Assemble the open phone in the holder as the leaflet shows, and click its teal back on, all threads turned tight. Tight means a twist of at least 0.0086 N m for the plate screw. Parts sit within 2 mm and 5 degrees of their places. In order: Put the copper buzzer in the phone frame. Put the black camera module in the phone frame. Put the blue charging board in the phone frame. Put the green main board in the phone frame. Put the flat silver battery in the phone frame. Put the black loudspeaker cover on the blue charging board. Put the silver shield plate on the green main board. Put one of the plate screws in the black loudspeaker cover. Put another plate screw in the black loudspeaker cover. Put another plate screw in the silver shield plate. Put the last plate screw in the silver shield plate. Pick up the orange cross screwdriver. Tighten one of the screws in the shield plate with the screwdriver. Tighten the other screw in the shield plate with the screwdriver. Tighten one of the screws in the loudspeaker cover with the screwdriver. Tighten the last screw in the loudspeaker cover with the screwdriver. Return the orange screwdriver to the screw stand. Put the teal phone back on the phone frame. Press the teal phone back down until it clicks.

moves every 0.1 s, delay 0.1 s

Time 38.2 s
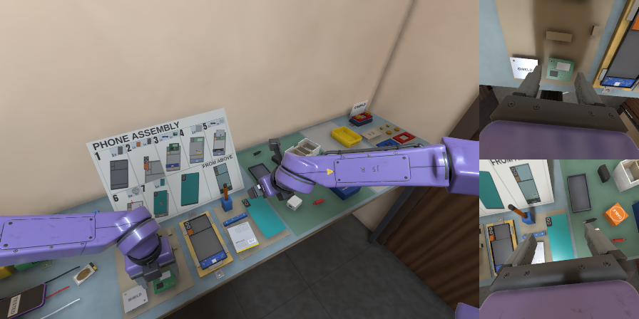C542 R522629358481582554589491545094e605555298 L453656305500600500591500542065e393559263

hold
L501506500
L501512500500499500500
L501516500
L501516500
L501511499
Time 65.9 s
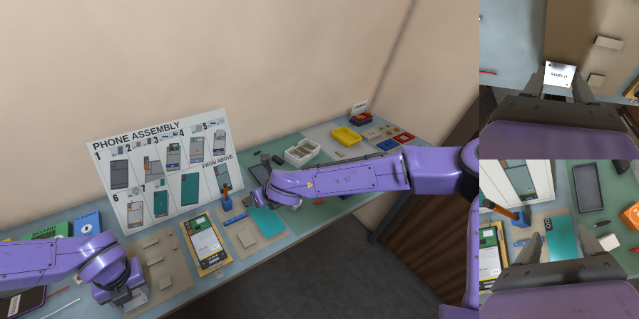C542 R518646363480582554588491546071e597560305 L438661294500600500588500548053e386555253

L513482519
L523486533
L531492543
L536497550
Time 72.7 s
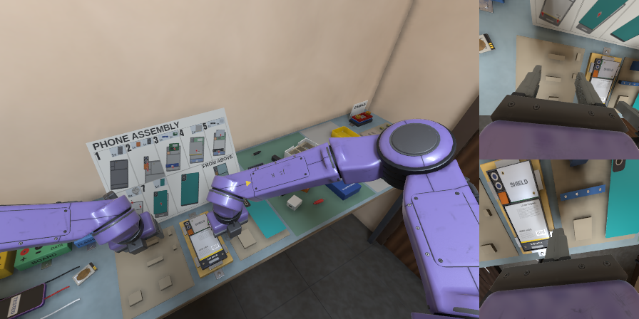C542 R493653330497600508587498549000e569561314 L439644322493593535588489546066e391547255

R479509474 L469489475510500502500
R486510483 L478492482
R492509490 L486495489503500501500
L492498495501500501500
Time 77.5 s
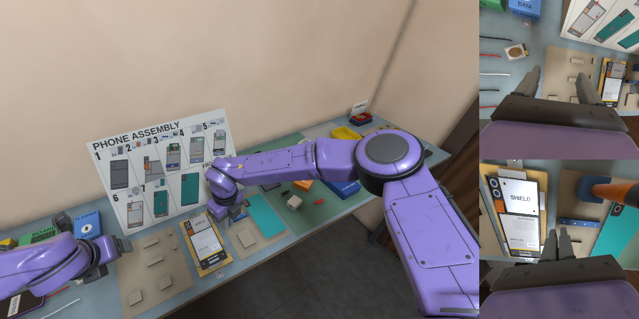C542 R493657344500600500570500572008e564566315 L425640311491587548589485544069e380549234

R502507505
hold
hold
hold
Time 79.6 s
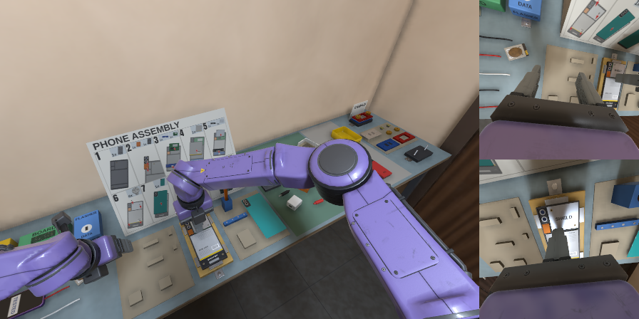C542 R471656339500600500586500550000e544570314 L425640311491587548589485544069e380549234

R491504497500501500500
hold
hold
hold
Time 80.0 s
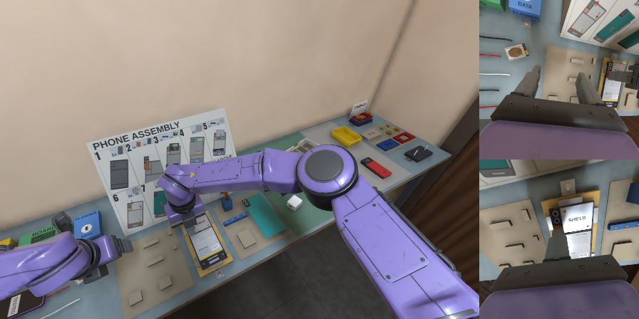C542 R466657337500600499587500548000e540572313 L425640311491587548589485544069e380549234

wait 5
R500501501
R500503501
R500505500
R500505500
R500504500
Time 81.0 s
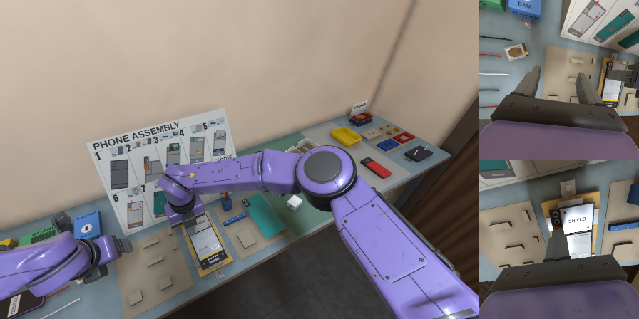C542 R466658338500600500588500548000e540573313 L425640311491587548589485544069e380549234

hold
hold
R500501500
hold
R500500501
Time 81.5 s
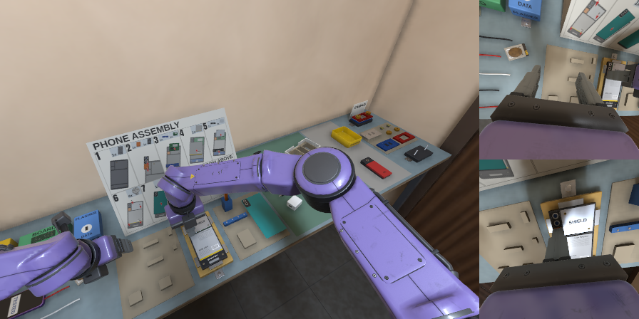C542 R466659338500600500587500548000e540573313 L425640311491587548589485544069e380549234

R500500501
hold
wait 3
R500496502
R501493505
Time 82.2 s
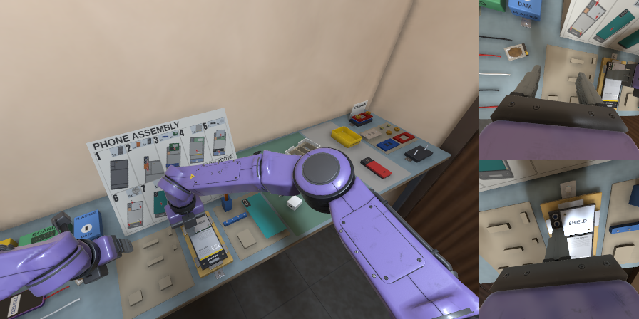C542 R466659338500600500587500548000e540573313 L425640311491587548589485544069e380549234

R504493514
R508495522
R509498527
R509500526
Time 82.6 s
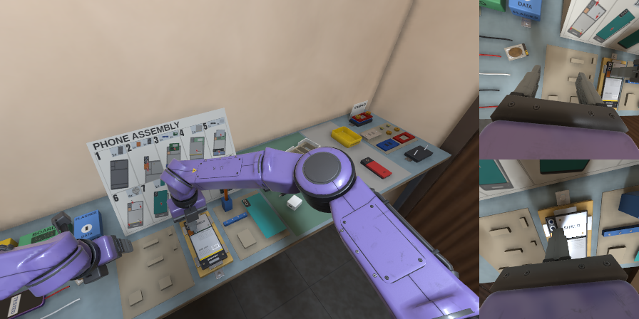C542 R467657343500600500587500548000e540573313 L425640312491587548589485544069e380549234

R507502521
R505503515
R503503508501500500500
R502503503
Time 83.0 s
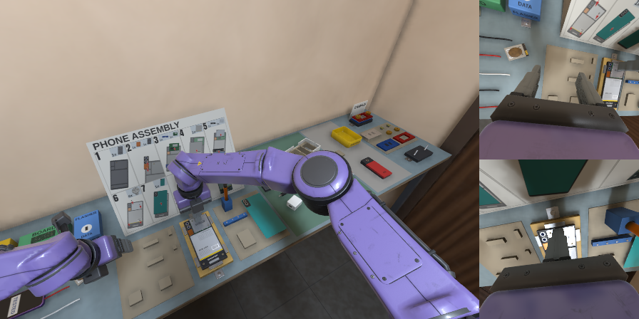C542 R469658350500600499587500548000e539575313 L425640311491587548589485544069e380549234

R501503501
R500504500
R500503500
R500503500
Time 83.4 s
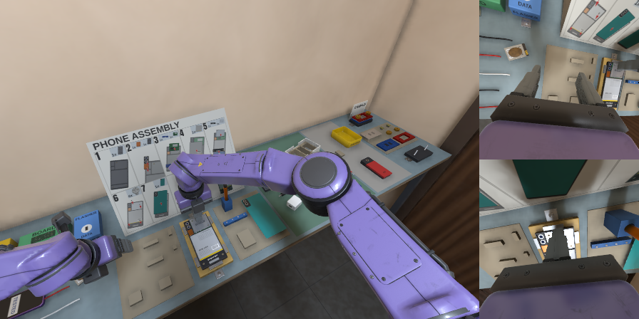C542 R470659350500600500588500548000e539576313 L425640311491587548589485544069e380549234

hold
hold
R501502499
hold
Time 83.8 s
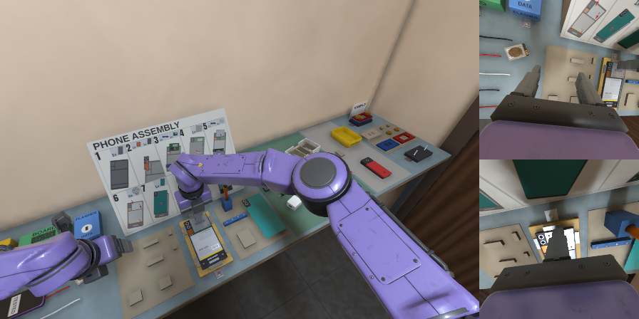C542 R469659350500600500588500548000e539576313 L425640312491587548589485544069e380549234

R501502498
hold
hold
hold
hold
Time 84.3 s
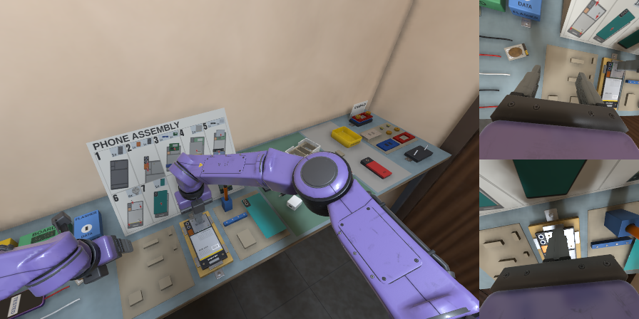C542 R470659350500600501587500548000e540576313 L425640312491587548589485544069e380549234

R501498499
R501494499
R501491500
R500490500
R500492500
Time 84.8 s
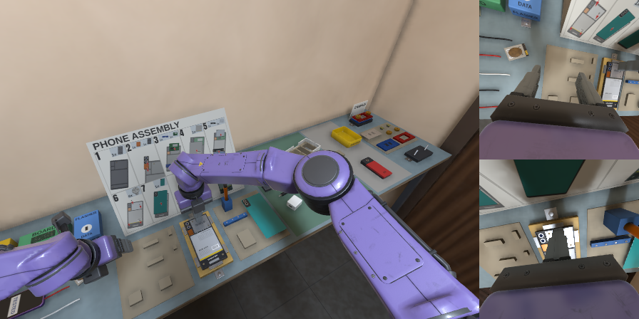C542 R470658350500600500588500548000e540575313 L425640311491587548589485544069e380549234

hold
hold
hold
hold
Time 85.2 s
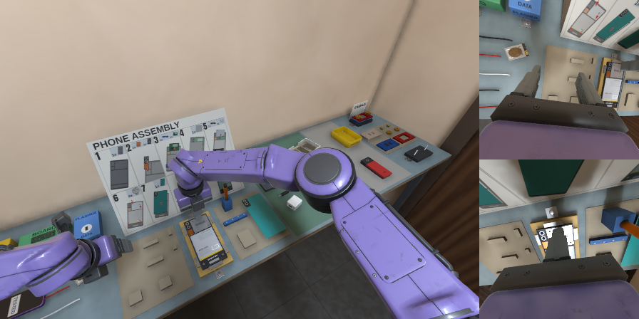C542 R470656350500600500588500548000e540574313 L425640311491587548589485544069e380549234

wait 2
R507500499500498500500
R514500497500495500510
R525500496500491500507
R532500495500486500500
R539499494500483500503
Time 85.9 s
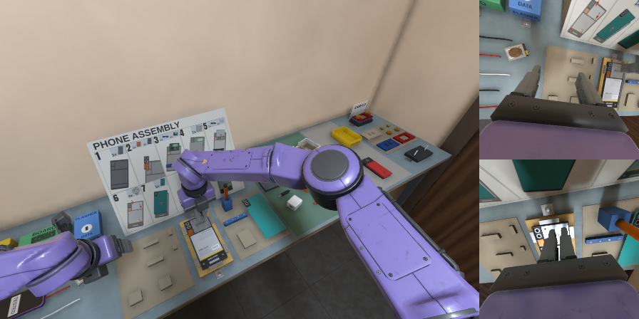C542 R474656349500600500585500552006e544572314 L426640311491587548589485544069e380549234

R542499493500481500500
R541501493499484500500
R538503494499489500500e533489500
R528507495499494500500e522495500
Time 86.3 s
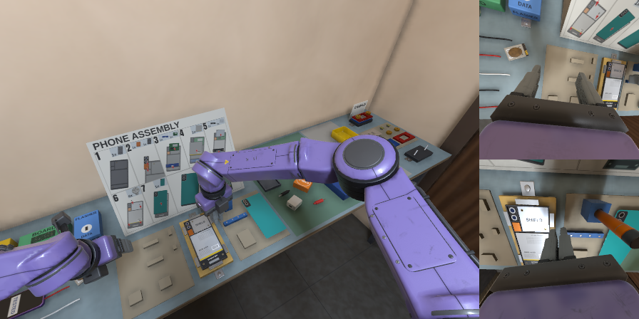C542 R487656347500600501573500568008e558568316 L425640311491587548589485544069e380549234

R519509497
R509508498
hold
hold
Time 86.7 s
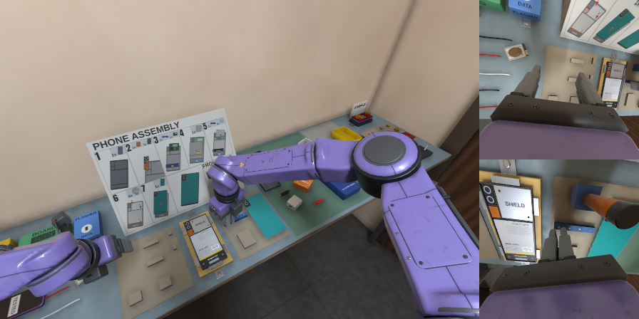C542 R494658346500600500570500572008e564567316 L425640311491587548589485544069e380549234

hold
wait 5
R500502500
R500505500
R500506500
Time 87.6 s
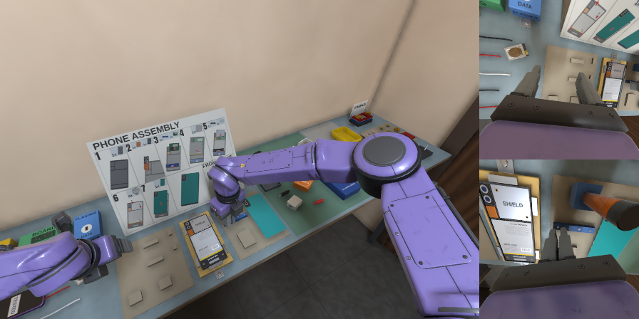C542 R494659346500600500570500572008e564568316 L425640311491587548589485544069e380549234

R500506500
hold
hold
hold
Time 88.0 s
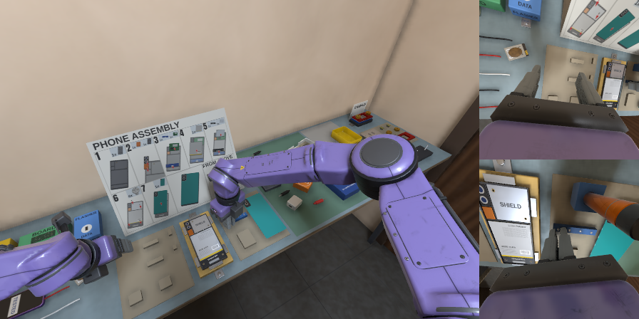C542 R494661346500600500570500572008e564569316 L425640311491587548589485544069e380549234

hold
hold
R500500500501500499500
hold
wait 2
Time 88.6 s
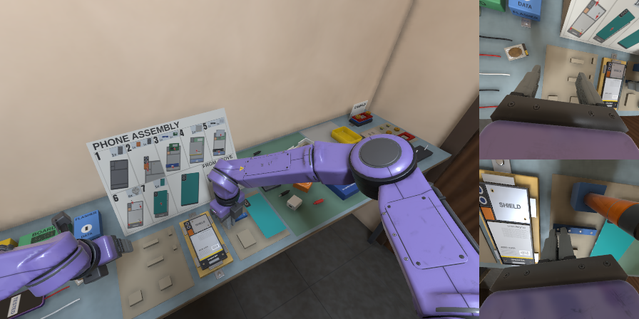C542 R494661346501600500570499572008e563569316 L425640311491587548589485544069e380549234

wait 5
R501500500500500500503
R501500500500500500503
R500500500500500500503
R500500500500500500495
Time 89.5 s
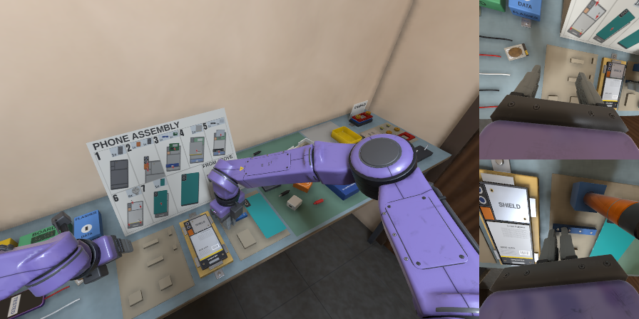C542 R495661346501600501570499572011e563569316 L425640311491587548589485544069e380549234

hold
hold
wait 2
R500498500
R500495500
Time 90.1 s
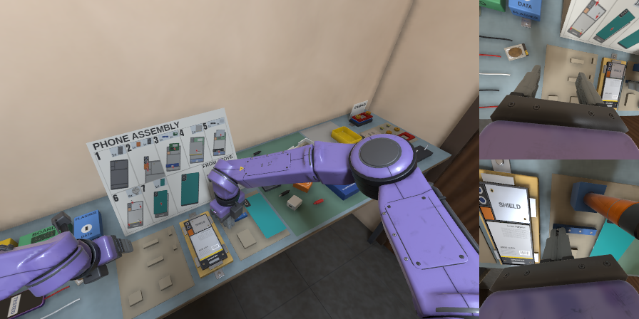C542 R494661346501600500570499572004e563569316 L425640311491587548589485544069e380549234

R500490499
R499486496
R494486485
R488489472
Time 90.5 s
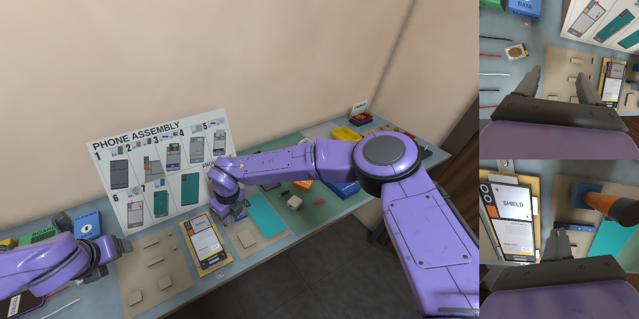C542 R494658346501600501570499572004e564567316 L425640311491587548589485544069e380549234

R482493458
R478497448
R477499445
R478500448499500501500
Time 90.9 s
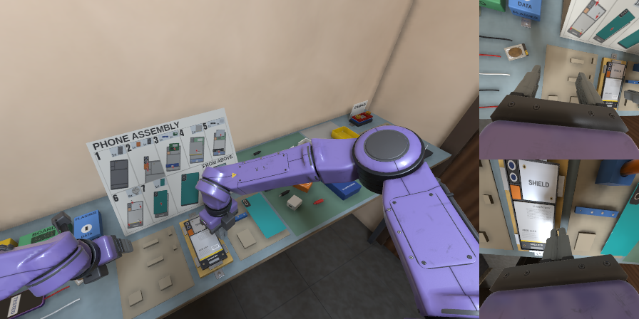C542 R489655332501600501570499572004e562564315 L425640311491587548589485544069e380549234

R482501456
R486502465
R489502474
R491503480
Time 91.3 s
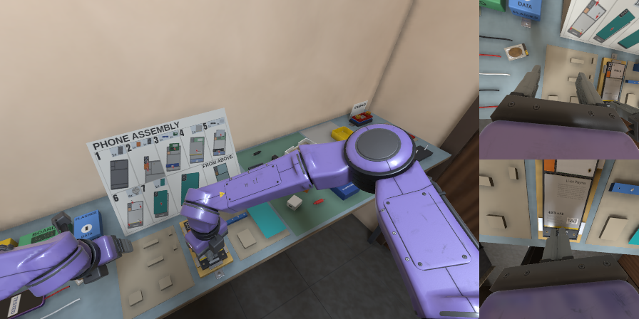C542 R483656318500600500570500572004e558563315 L425640312491587548589485544069e380549234

R493506485
R496508490
R498507495
hold
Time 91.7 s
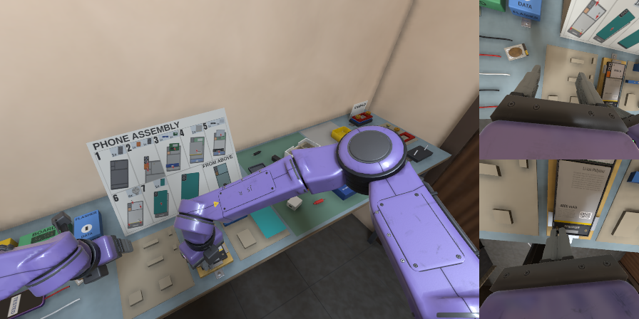C542 R481658313500600500570500572004e556564315 L425640312491587548589485544069e380549234

R500501499
hold
hold
hold
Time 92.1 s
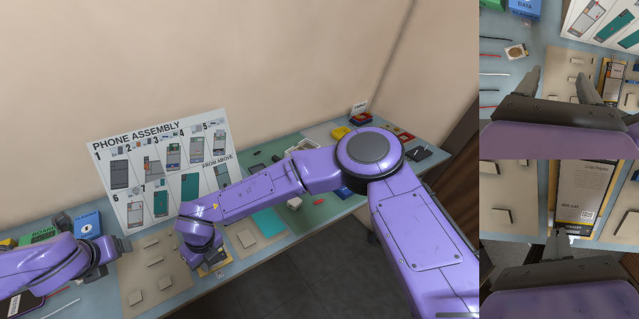C542 R481658313500600500570500572004e555564315 L425640311491587548589485544069e380549234

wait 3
R500501500501500501500
R500502500
R500502500501500501500
hold
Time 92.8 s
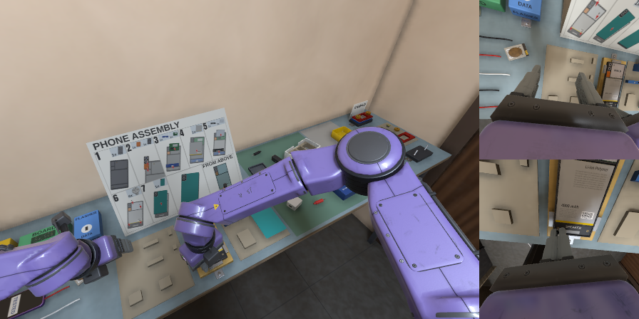C542 R481658313499600501570500572004e555564315 L425640311491587548589485544069e380549234

hold
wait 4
R500501500
R500502500
hold
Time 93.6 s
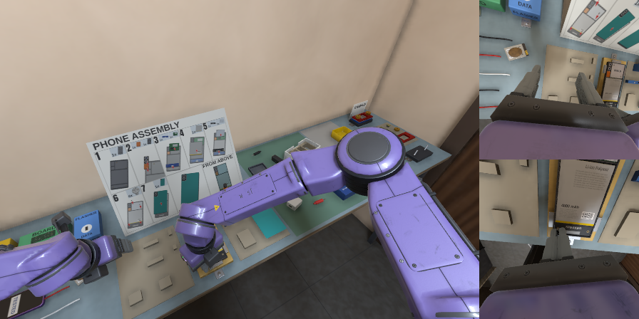C542 R481659313499600501570500572004e556565315 L425640311491587548589485544069e380549234

hold
hold
hold
hold
R500500500500500500506
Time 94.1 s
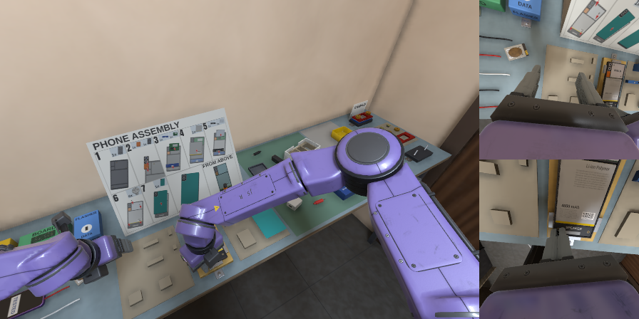C542 R481659313499600501570500572004e555565315 L425640311491587548589485544069e380549234

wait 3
R500499500
R500498500
R501494501
R502490503
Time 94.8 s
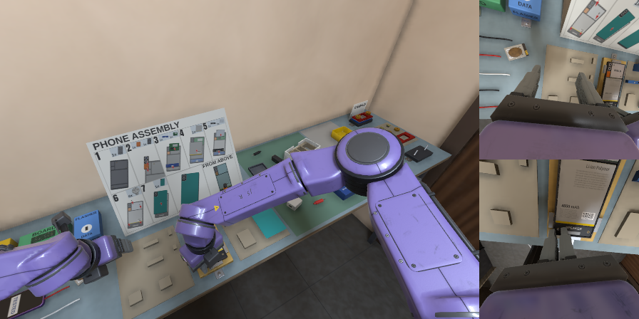C542 R481659313499600501570500572010e555565315 L425640311491587548589485544069e380549234

R505488511500502500500
R510490521500505500500
R514494530500511500500
R516498532500516500500
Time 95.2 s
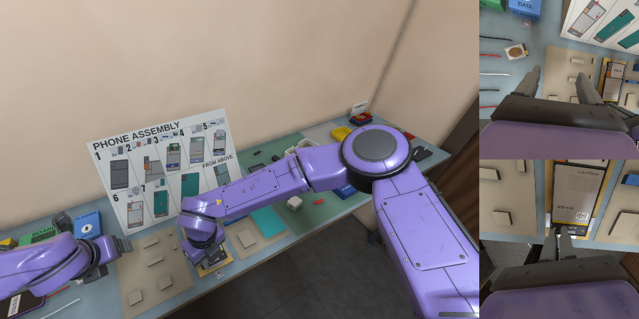C542 R482656316499600501571500570010e558563315 L425640312491587548589485544069e380549234

R515500531500520499500
R514500528500522499500
R513500526500523499500
R512500525500524500500
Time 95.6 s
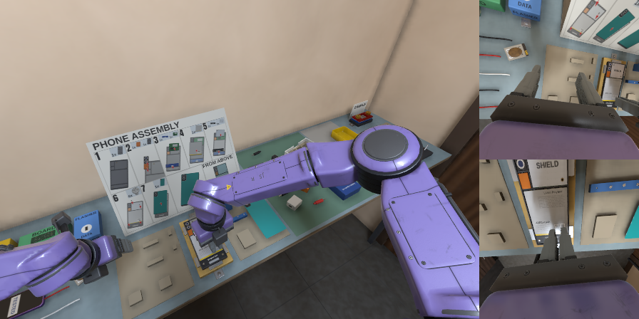C542 R487655326499600501584500555010e562564315 L425640311491587548589485544069e380549234

R512500525499524500500
R513500526499524500500
R513501526500523500500
R513501527500521500500
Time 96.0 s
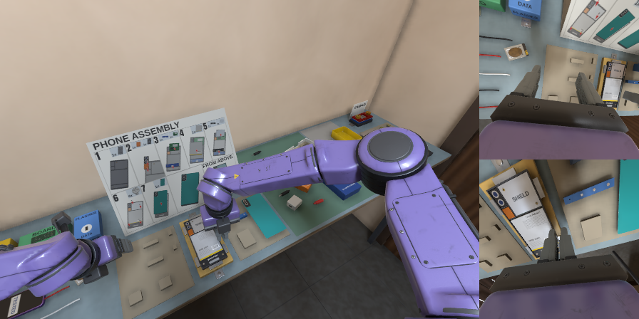C542 R491655335500600500596500526010e565565315 L425640311491587548589485544069e380549234

R513502527500517500500
R514503528500511500500
R512505524500506500500
R509509518
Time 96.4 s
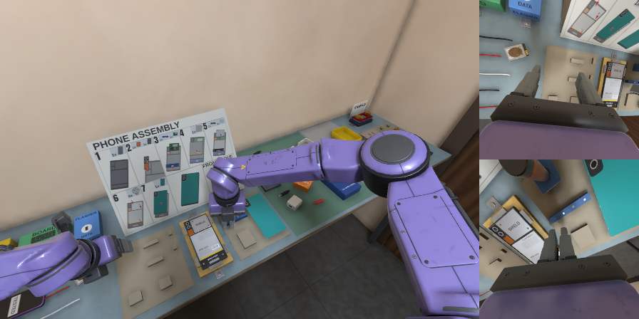C542 R495656343500600500600500509010e566567316 L425640311491587548589485544069e380549234

R505509510
hold
hold
hold
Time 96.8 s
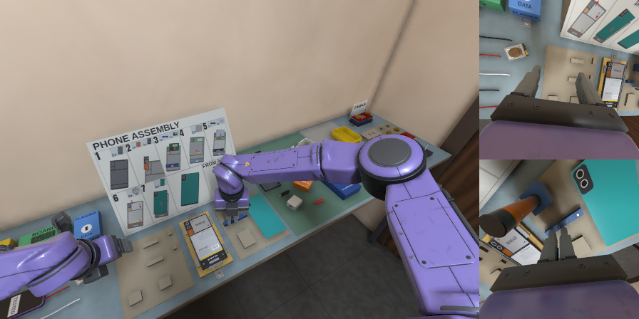C542 R497659348500600500600500507010e567569316 L425640311491587548589485544069e380549234

R500500500
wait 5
R500502500
R500505500
R501506500
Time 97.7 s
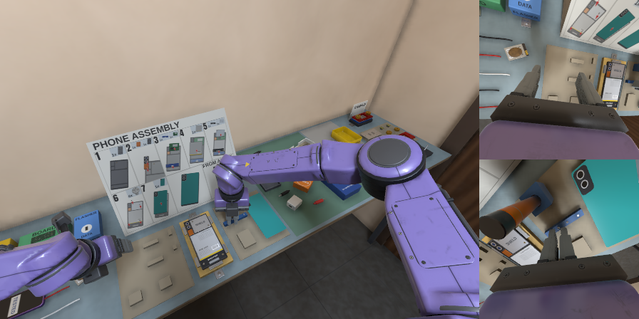C542 R497659348500600500600500507010e566569316 L425640311491587548589485544069e380549234

R501506500
hold
hold
hold
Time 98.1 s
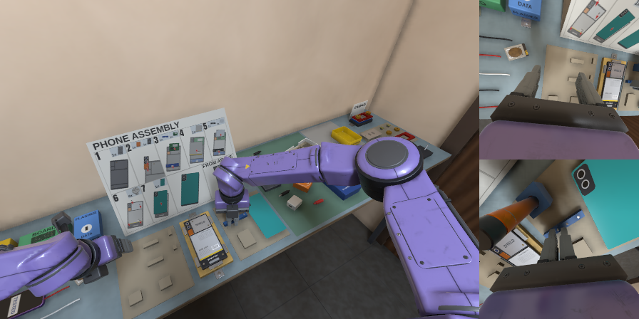C542 R497661348500600500600500507010e566570316 L425640311491587548589485544069e380549234

hold
hold
R500500500500500501500
R500500500500500502500
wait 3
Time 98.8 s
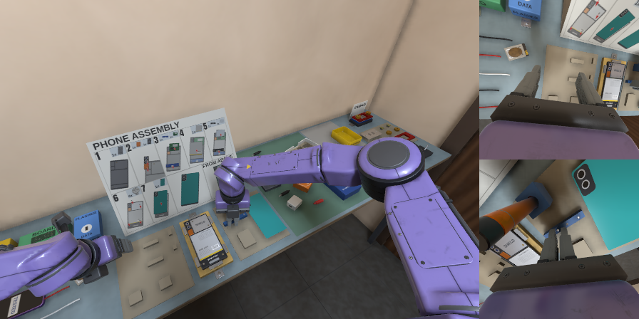C542 R497661348498600500600502507010e567570316 L425640311491587548589485544069e380549234

hold
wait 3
R500500500500500500496
hold
hold
